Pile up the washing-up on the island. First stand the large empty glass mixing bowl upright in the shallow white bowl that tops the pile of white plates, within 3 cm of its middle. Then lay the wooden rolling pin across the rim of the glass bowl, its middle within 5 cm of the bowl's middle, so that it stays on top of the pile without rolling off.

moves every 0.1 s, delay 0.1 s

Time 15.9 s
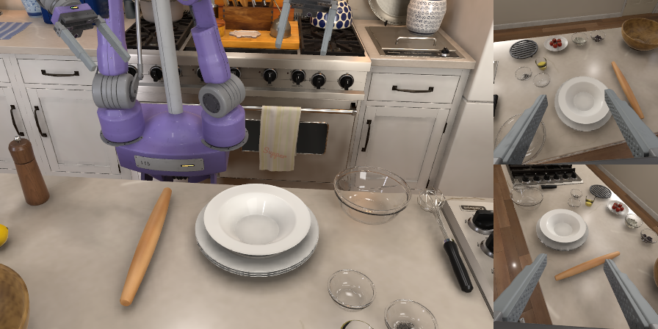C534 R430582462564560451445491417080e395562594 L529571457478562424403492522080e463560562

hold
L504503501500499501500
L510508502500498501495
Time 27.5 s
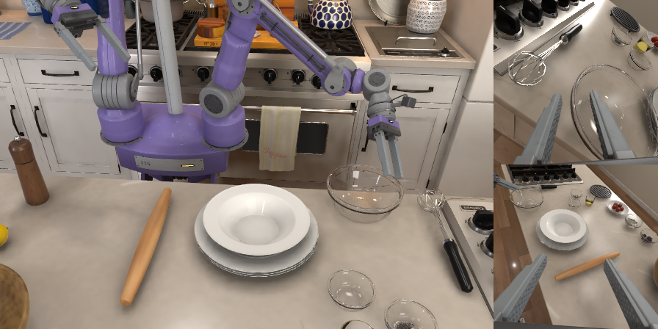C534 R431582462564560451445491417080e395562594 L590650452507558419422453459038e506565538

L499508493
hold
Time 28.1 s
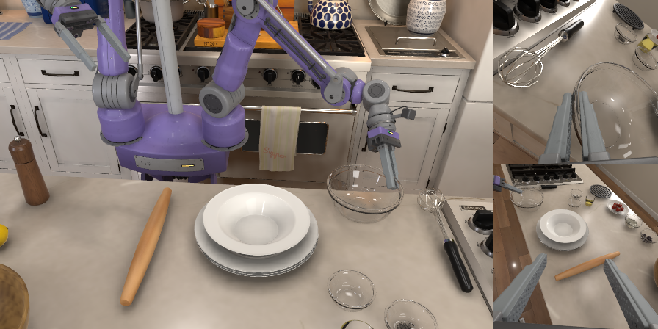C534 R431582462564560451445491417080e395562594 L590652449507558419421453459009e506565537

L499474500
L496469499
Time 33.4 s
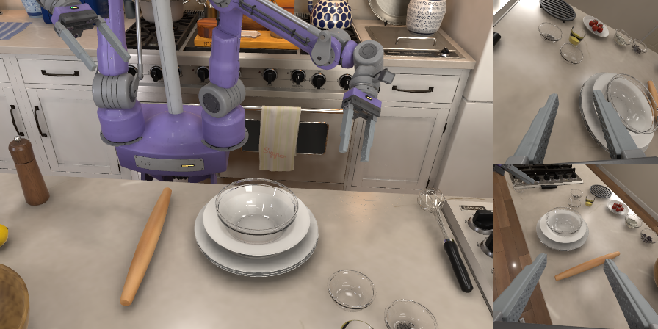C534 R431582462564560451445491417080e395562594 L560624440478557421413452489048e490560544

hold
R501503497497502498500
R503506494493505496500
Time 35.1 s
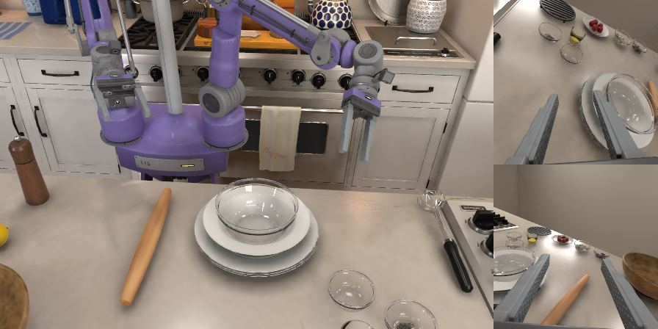C534 R440604445541513409410491458073e380564594 L560624440478557421413452489048e490560544

R503504495499504497500
R502507495501504498500
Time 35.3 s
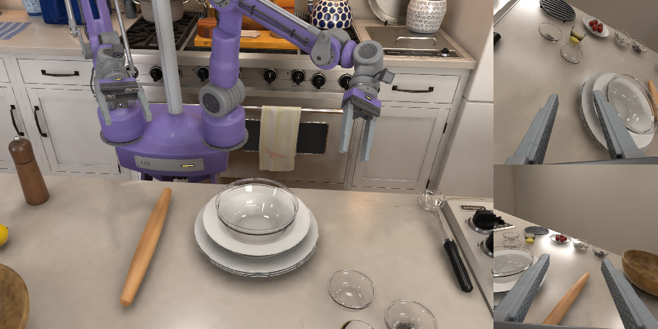C534 R441605444537512408408492462073e380563590 L560624440478557421413452489048e490560544

R505519489506508498500
R510535481513514497496
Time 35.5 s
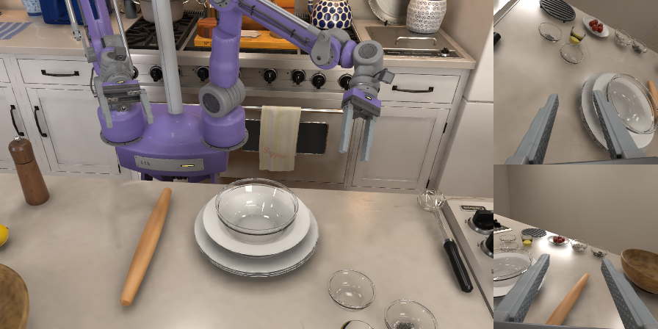C534 R442607442535511407407494465073e380562586 L560624440478557421413452489048e490560544

R515551476519518498500
R517553476522517500497
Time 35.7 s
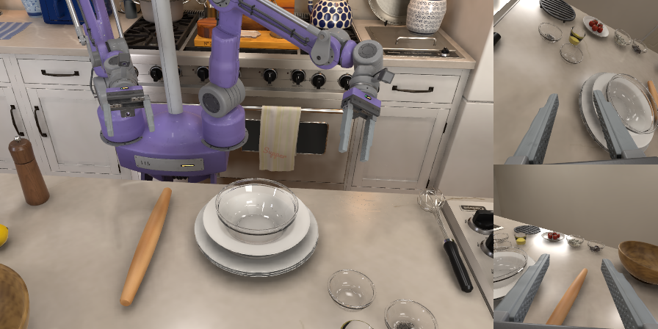C534 R444616438524521405403500476069e383559573 L560624440478557421413452489048e490560544

R513549477522516501500
R510548479523515502500
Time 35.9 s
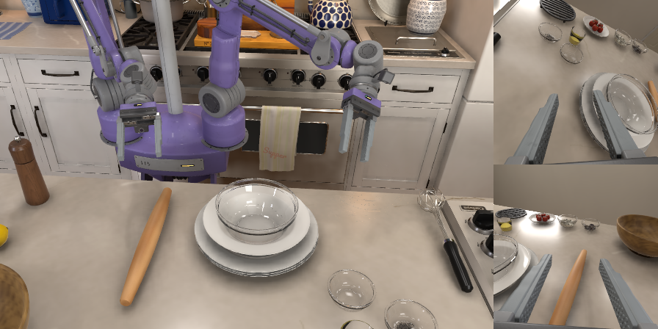C534 R447627432512536407401503489066e389559562 L560624440478557421413452489048e490560544

R507544480520512502500
R505538481514509502500
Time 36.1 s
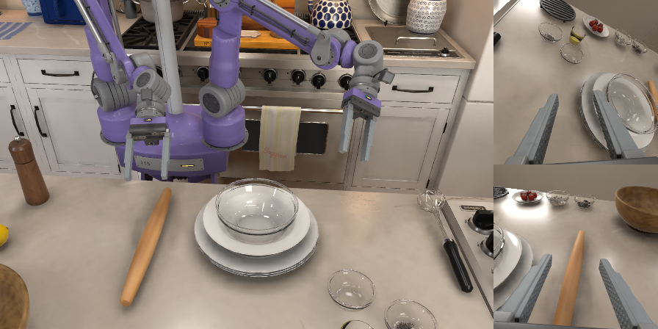C534 R449635429503547412400502497066e393559557 L560624440478557421413452489048e490560544

R502530484507505502500
R500521488503503501497
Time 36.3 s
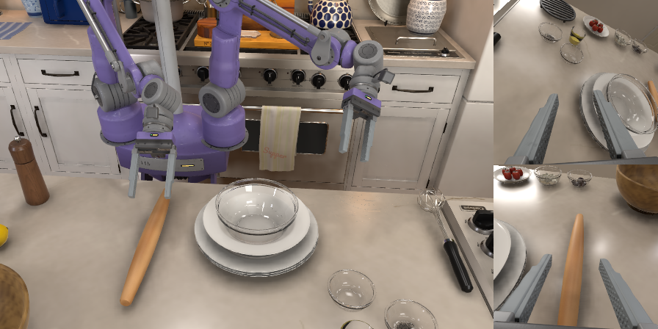C534 R450644425497557418400501504066e399561548 L560624440478557421413452489048e490560544

R499512492501501500497
hold
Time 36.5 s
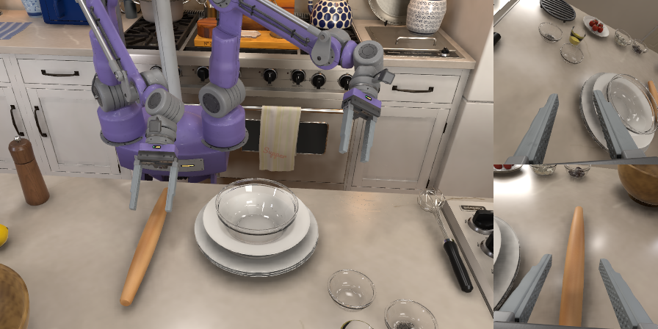C534 R450649422494559419400500507066e402562544 L560624440478557421413452489048e490560544

hold
hold
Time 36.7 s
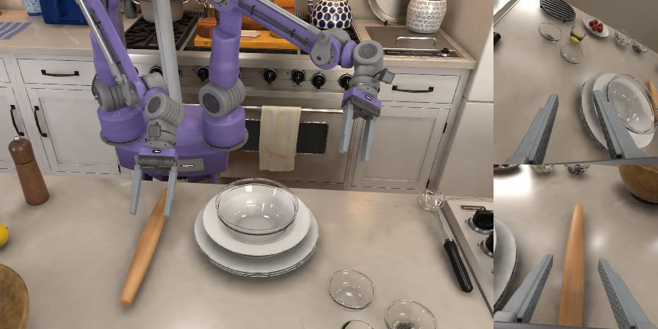C534 R450650421494559419400500507063e403562542 L560624440478557421413452489048e490560544

hold
R500508494
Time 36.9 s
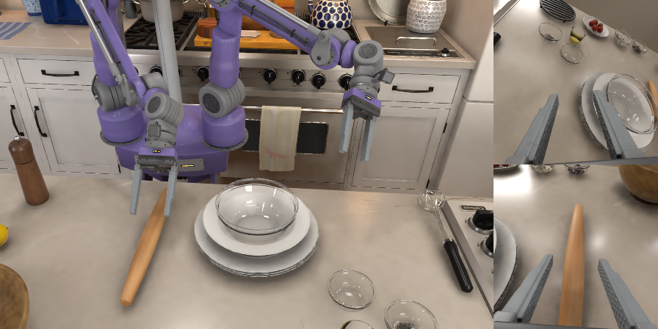C534 R450650421494559419400500507063e403562542 L560624440478557421413452489048e490560544

R499516489500500500492
R499522485
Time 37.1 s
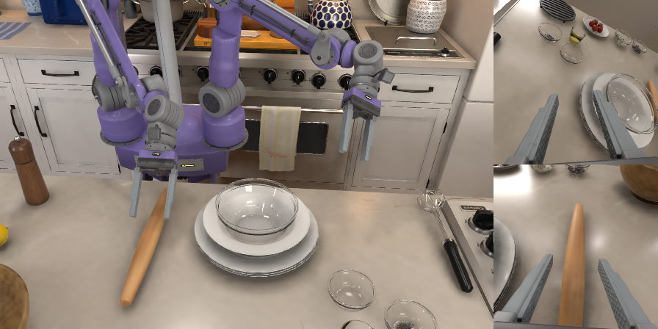C534 R450652419494559419400500507063e403563541 L560624440478557421413452489048e490560544

R499524484
R499521487
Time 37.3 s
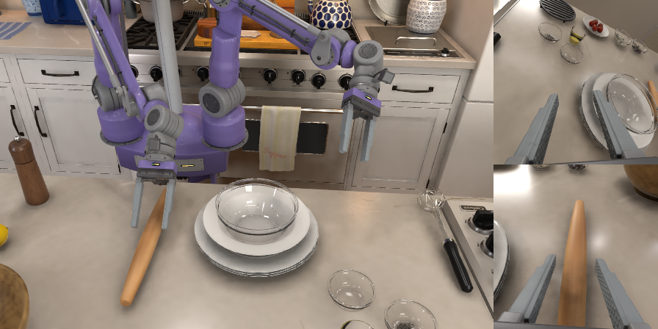C534 R450659415494559419400500507055e407566535 L560624440478557421413452489048e490560544

R499515491
R499508496
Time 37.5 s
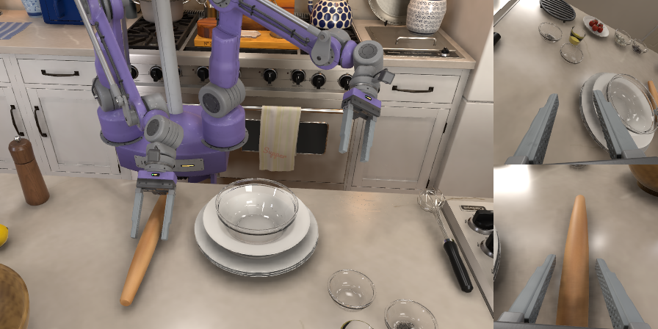C534 R450662413494559419400500507055e408567533 L560624440478557421413452489048e490560544

R500503499
hold
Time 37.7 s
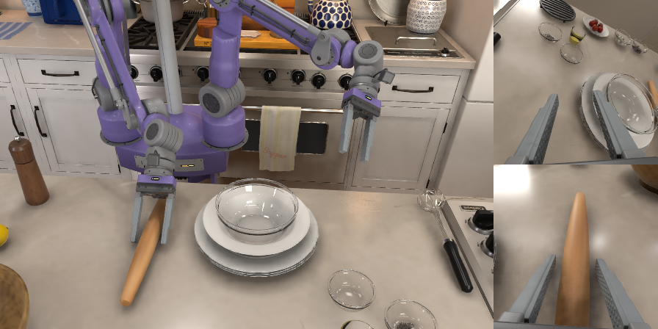C534 R450663413494559419400500507055e409568531 L560624440478557421413452489048e490560544

R500500500500500500460
R500500500500500500460
R500500500500500500460
